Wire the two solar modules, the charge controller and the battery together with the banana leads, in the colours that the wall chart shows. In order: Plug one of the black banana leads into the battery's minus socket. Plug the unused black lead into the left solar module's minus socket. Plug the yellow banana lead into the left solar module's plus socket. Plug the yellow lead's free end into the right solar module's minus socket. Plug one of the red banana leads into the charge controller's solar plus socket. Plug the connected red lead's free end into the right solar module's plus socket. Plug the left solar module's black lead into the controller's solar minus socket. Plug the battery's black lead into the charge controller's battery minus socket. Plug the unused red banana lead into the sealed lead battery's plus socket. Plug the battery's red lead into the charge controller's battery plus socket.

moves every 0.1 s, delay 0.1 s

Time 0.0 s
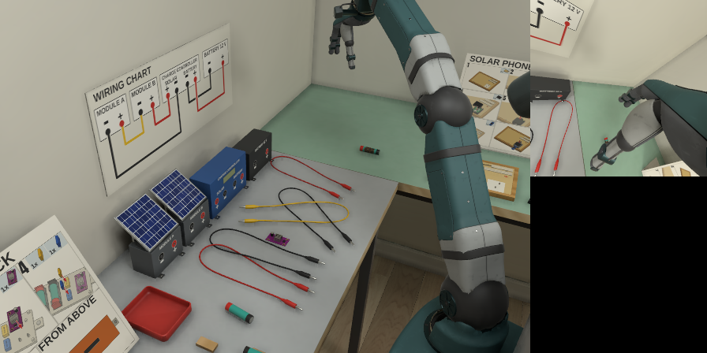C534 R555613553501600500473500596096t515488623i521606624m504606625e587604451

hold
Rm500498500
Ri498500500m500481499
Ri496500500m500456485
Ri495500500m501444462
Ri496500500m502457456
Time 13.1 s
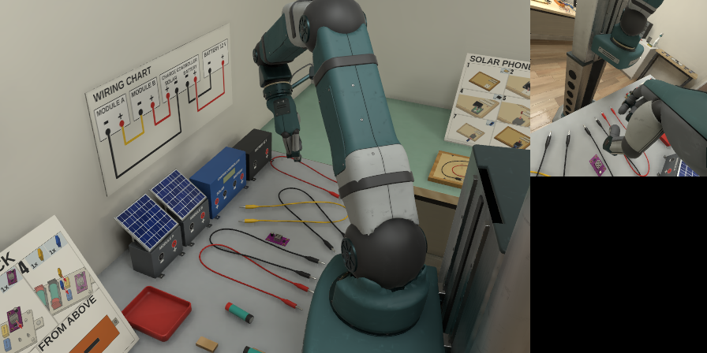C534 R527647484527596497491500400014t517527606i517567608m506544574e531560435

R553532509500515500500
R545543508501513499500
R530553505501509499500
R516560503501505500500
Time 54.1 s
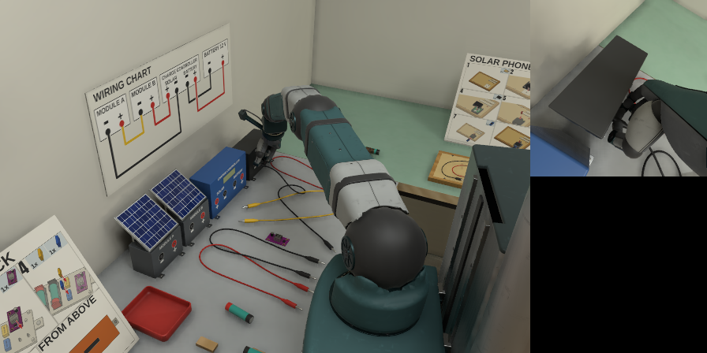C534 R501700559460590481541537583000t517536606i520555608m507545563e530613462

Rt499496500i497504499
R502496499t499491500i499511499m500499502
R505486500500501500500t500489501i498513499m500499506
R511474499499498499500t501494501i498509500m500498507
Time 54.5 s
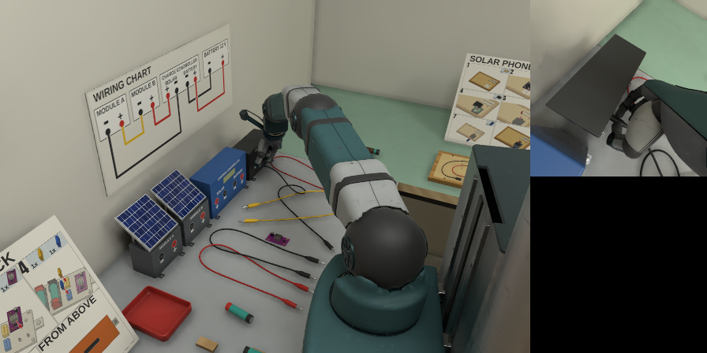C534 R502700559460590481541537583006t516532606i519559608m507545563e530612462

R519466494497492496500t501499500i498503500m500499507
R524465486495483492500m500500506
R523471474492471489500i500499500
R518479464489462488500m500500503
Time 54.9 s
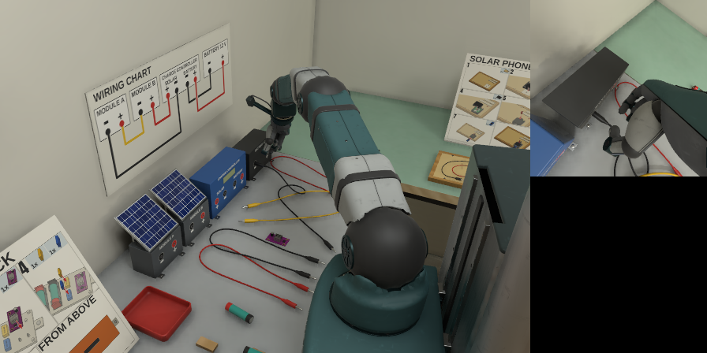C534 R509687556468591473534537587014t517526606i517568608m507543571e533601460

R511486458488458489500
R505491455488457491500
R502494453487456493500
R501496452487456494500
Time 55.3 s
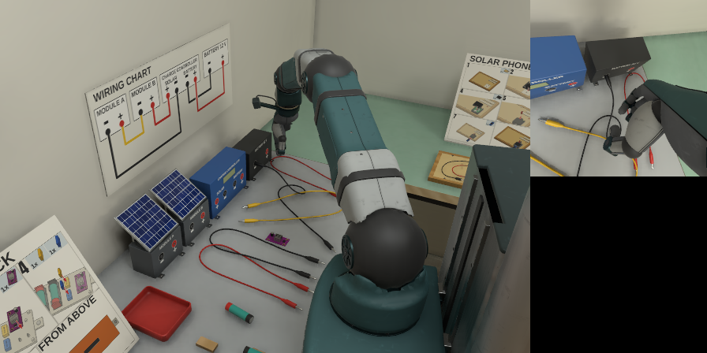C534 R516680538506588452488548587014t517527606i517567608m507543574e534590457

R500497452487456496500
R500497452487456498500
R500498451487456499500
R500498450487456501500
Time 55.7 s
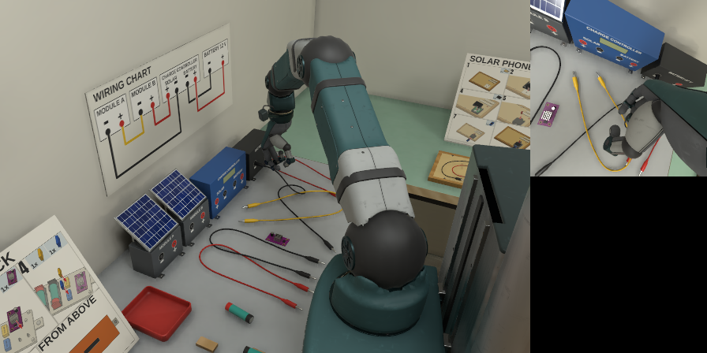C534 R518678518543578454445563554014t517527606i517567608m507543574e531580452

R501498450486456502500
R501498450485457504500
R502499451485457505500
R502499451485457507500
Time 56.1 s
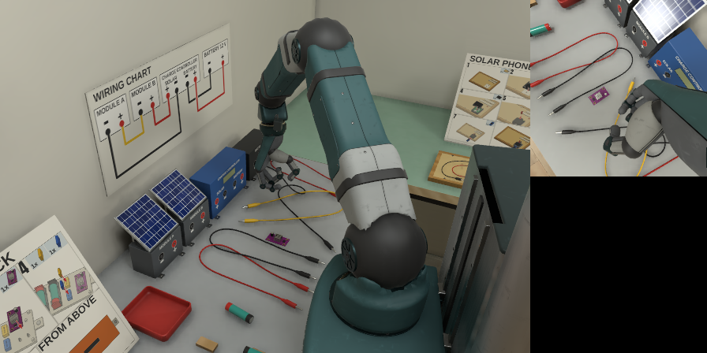C534 R520677498564573475425566498014t517527606i517567608m507543574e528571444

R503500451484458508500
R504501451483459509500
R505502452482459510500
R505504454482460512500
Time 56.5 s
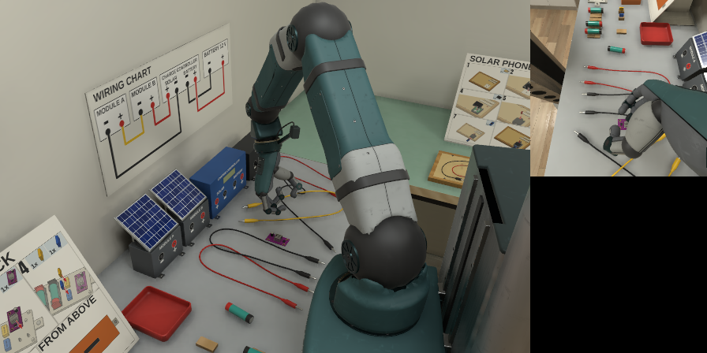C534 R521677478563577500438551440014t517527606i517567608m507543574e526563437

R506507455481461513500
R506515459480463514500
R505527466481466514500
R503536476484473513500
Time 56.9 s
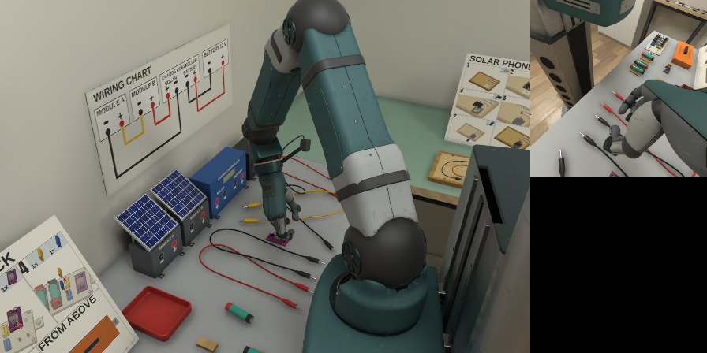C534 R522681459544589509477521405014t517527606i517567608m507543574e524560433

R502539489488483509500
R502536497493491505500
R502526500496495503500
R501516500498497502500
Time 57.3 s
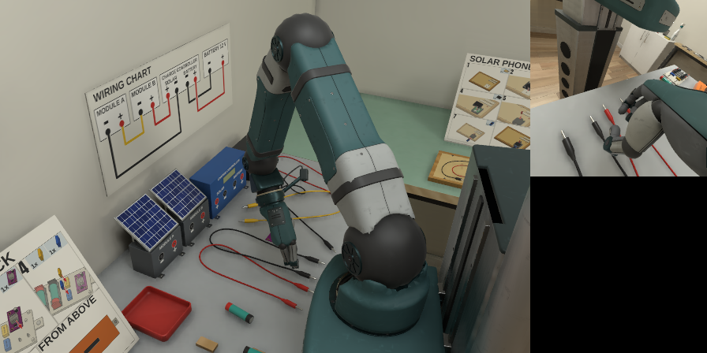C534 R523697453529596502504501400014t517527606i517567608m507543574e520570441

hold
hold
hold
R500500500
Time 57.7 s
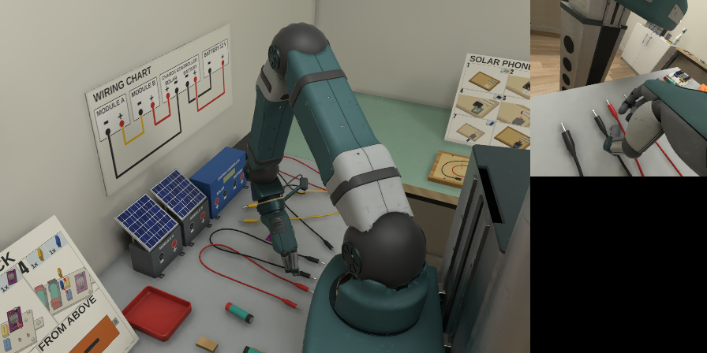C534 R523701453528596501506499400014t517527606i517567608m507543574e519573443

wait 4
R504503501500501500500
R508507501500503500500
R511511501500504500500
R512514501500504500500
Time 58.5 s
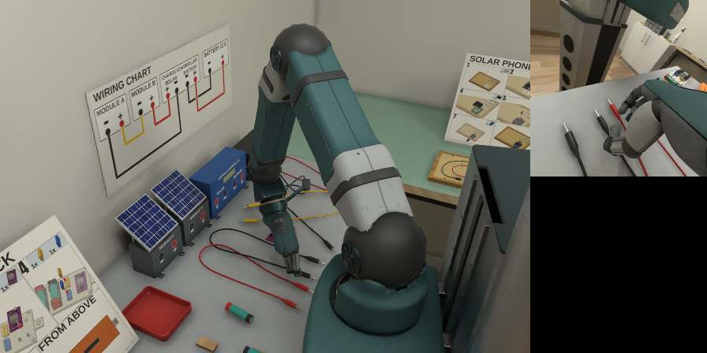C534 R524703453528596501504500400014t517527606i517567608m507543574e520574444

R509514501500503500500
R504513500
R501509500
R500506500
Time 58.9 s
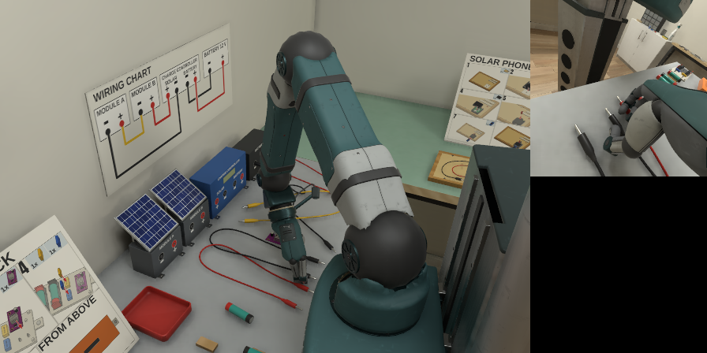C534 R528708453527596499500499400014t517527606i517567608m507543574e523579448

hold
hold
hold
hold
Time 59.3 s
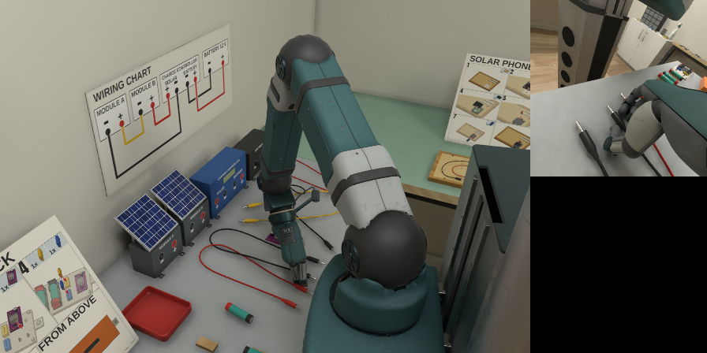C534 R528710453527596499500499400013t517527606i517567608m507543574e522580449

hold
Rt501504500i501495500
R500500500
Rt501504500
